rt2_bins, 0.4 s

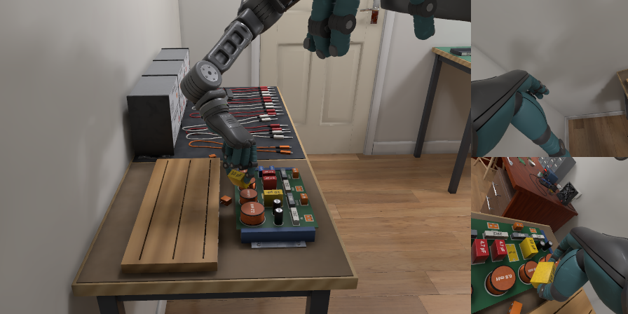R 380 -168 93, 8 15 -99, -33 94 11, 22, tips 15 21 124, 15 71 125, 6 45 64, -10 42 56. L 449 243 459, 0 0 -100, -100 0 0, 96, tips 15 12 123, 21 -106 124, 4 -106 125, -13 -107 122. Base. Camera 702 497 514, -38 -81 -45, -90 43 -1

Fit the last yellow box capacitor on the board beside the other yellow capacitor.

0 108 131 129 142 97 175 235 128 128 128 128 128 128 128 128 128 128 128 128 128 128 128 128 128 128 0 128 128 128 128 128 128 128 128 128 128 128 128 128 128 128
